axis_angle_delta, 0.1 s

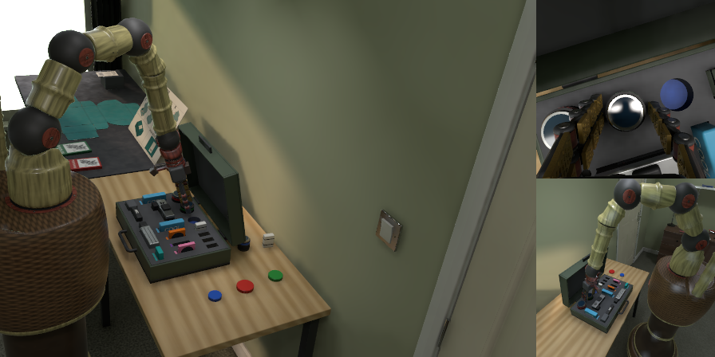R 584 190 98, 24 -10 -96, -36 -93 0, 60. Base. Camera -272 -1371 1209, 54 69 -48, 82 -57 10

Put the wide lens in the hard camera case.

position: -0.1 0.0 0.5
base: 0.0 0.0 0.0
